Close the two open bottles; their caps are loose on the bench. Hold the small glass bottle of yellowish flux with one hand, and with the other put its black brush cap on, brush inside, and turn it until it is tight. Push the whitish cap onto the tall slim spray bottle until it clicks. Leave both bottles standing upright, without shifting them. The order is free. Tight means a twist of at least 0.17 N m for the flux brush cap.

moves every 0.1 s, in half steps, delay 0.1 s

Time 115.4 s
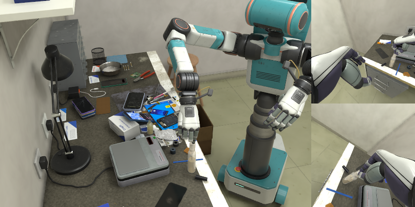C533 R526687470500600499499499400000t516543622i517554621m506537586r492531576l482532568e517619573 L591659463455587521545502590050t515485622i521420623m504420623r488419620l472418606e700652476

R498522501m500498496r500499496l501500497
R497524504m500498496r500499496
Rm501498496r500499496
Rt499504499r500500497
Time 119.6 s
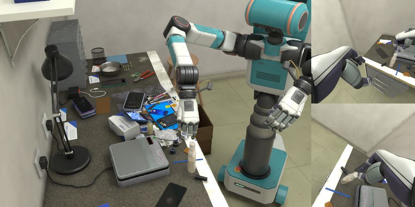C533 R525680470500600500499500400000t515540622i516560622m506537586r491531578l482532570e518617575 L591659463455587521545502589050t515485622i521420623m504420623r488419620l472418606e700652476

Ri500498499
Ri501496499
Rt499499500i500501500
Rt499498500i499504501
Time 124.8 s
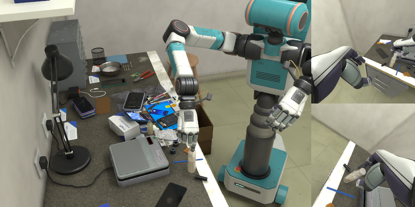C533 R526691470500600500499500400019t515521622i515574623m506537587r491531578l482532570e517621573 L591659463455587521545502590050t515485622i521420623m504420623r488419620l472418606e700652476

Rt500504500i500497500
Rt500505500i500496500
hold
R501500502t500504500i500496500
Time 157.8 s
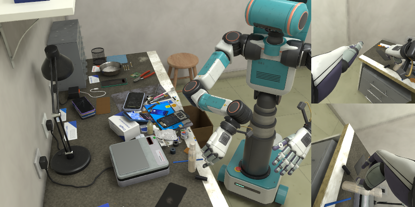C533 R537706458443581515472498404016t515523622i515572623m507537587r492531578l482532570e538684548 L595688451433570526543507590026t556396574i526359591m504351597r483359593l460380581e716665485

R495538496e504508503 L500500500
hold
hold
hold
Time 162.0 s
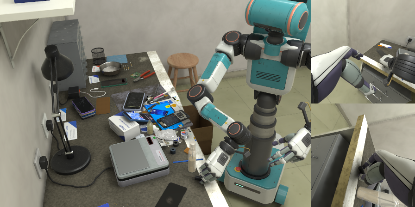C533 R536723457440578519470500405001t512538623i515570623m507537588r492531578l482532570e542689548 L595688451433569526542507590093t515510622i524397619m507395623r491468579l482468571e716665485

Rt504510495i502488498m500498496r500499497l501499497
Rt503509496i501491499m500498496r500499496l502499496
Rt503512495i501490498m500498496r500499496
Rt504513495i502489498m500498496r500499496l502499496
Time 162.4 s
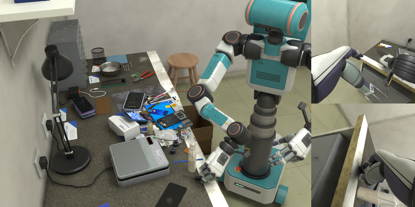C533 R536723457440578519470500405000t513539622i515566623m507537586r492530576l482531568e542689548 L595688451433569526542507590093t515510622i524397619m507395623r491468579l482468571e716665485

Rm500498496r500499496l501499496
Rm500498496r500499496l501499496
Ri501489498m500498496r500499496l501500496
Rt503512495m500498496r500499496
R500492500499500498500t503512496m500499496r500499496l501500497 Lt500497500i500503501m500504500
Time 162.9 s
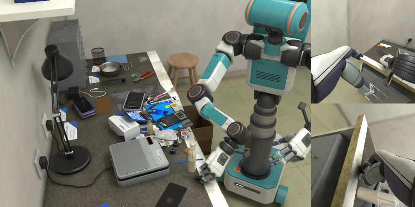C533 R536723457440578518470499405000t513540622i516566623m506535582r492529570l484530561e542689548 L595688451433569526542507590093t515510622i524397619m507395623r491468579l482468571e716665485

R502472499498502497500m500499496r500499496l500500498 Lt500493500i500506502m500507500
R503448496495504496500t502511496i501492499m500499496r500500496 Lt500490500i500509503m500510500
R502428495493504492500t502508497i501497499m500499496l500501499 Lt500490500i500510503m500510500
R498414492489506488500t501507498i500498500m500499496r499501499l500501501e487464489 Lt500490500i500510502m500511500
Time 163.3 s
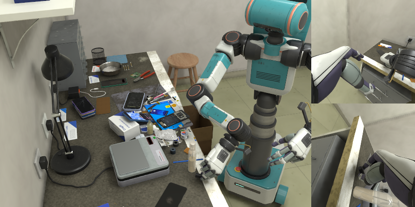C533 R536718456442579518469498405000t514539622i515565623m506534578r492528566l483530558e542688547 L595688451433569526542507590086t515503622i524403621m506402623r491468579l482468571e716665485

R491402491483512482500r499501500l500501503 Lt500489500i500510501m500511500
R484400493478514478500t501506498m500499500r499501501l501500504 Lt500490500i500511501m500511500
R480408497477514474500i501496500r500501501 Lt500492500i500504500m500505500
R473420506477514474500 L489500509t500495500i500503500m500504500
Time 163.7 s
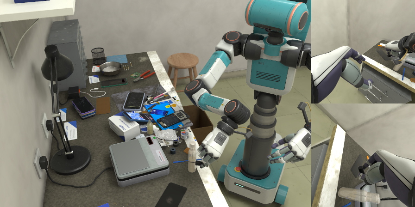C533 R535698454454588511461491408000t514539622i515566623m506534575r492529567l483531559e539680546 L595688451433569526542507590059t515490622i524416623m506416623r491468579l482468571e716665485

R467432518476514477500 L470504524t500500499
R457444530476516477500 L449508540503500501500t500501500i500502500e463512484
R449456540477516474500 L434508550t500499500
R446464546477514474500 L425508555503500501500t501491499i499503500m500506499r500501497l500500499
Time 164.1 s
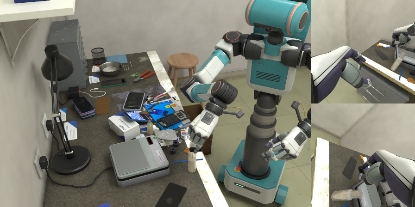C533 R528683457472596498449483416000t514539622i516566623m506533575r492530569l483531560e534678549 L589689455433569527543506590053t515487622i524419623m506419623r491468579l482468571e712667483

R444472552476514477500e459518555 L421512560503498501500t500500499i500499500m500501500r500500499l501500500
R442476557476514477500e460520559 L418512562503498501500t500497500i500501500m500502500r500500499
R442478560477514474500t500505498m500500501r500500499l500500502 L417512564t499503500i500499499m500497500l500500501
R444484563477514474500 L418512562501500502500e413530491
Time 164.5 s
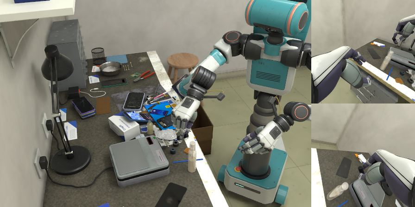C533 R516676468489598482436479426000t514539622i516566623m506533575r492530569l483531560e525682561 L572691468432568528542504591047t515484622i524420623m506422623r491469578l482468570e696674479

R447486570477516476500 L418510562501500502500t500502500e411528497
R450490576477516476500 L419510563503500501500e408528503
R452498579477514476500t501506498i500495499 L418512562503498501500e408528507
R453502585477514474500t501508497i500494499r499500498l501501500 L416512563i500500501e407526513
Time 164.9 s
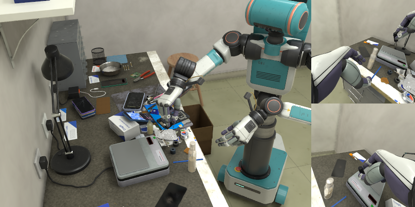C533 R505673482505593464425480437000t513539622i516566623m506533575r492530569l483530561e520689576 L553694482432567529542503591050t515485622i524420622m506420623r491469578l481468571e676681478

R456504590477516474500t501506498i500495499 L417512564501500502500e405522518
R458508594477514476500i501496499 L418510562e408520524
R462512597477514476500t501506498i501494499 L419512561503500501500e411516529
R466514599477514474500t501508497i501493499m500500499r500500498l501500500 L420512562e412514535
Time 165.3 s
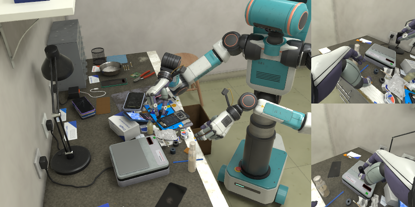C533 R496674501517583447415485450000t514539622i515566623m506533576r492530568l483531561e519698596 L535697496431566529541503591050t515485622i524420623m506420623r491469578l481468571e655685482

R467516598477514474500t501509497i501492499m500499497r500500496l501500499 L420510562501498502500e415512540
R468518591478514478500t501510496i501490498m500499496l501500498 L419512561501498502500e415508545
R469522581479512479500t501511496i501489498r500500496l501500498 L419512561503498501500e418504550
R476528564484510484500i501489498m501500497e544540530 L421512560e422486545
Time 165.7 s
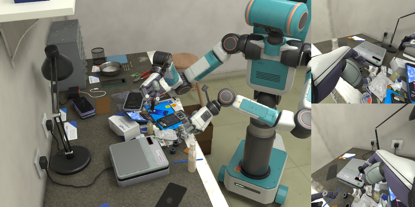C533 R488677522524568430408493462000t513540622i516566623m506533573r492530566l483531559e526708614 L516700510431566530541501591050t515485622i524420623m506420623r491469578l481468571e635688491

R484534541491506489500 L425512558501500502500e425460534
R491528521496504493500t501510496i501492498l501500500 L434518546e437448526
R497512506498502497500t502509497i501493499m500500499 L447524532501500502500e449458524
R500502500t501505498i500497499m500500501l501500501 L467520518e468482520
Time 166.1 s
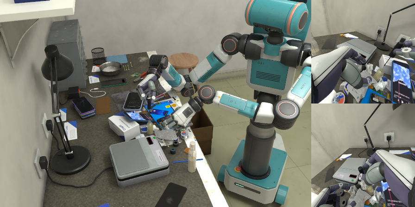C533 R484682532526559423406499467000t513539622i515565623m507533571r492529564l483531557e534715619 L499703522430565531541500591050t515485622i524420623m506420623r491469578l481468571e619681499

Rm499500503r499500501l501500503 L487510505
Rm499500504r499500502l501500504
Rm500500504
hold
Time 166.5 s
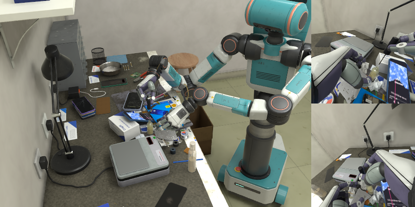C533 R484683532526559423406499467000t513539622i515566623m507533573r492529567l483531560e534715619 L495706525430564531541500591050t515485622i524420623m506420623r491469578l481468571e615679502

hold
Rm500500502r500500501l501501502
R503500498
L503498501
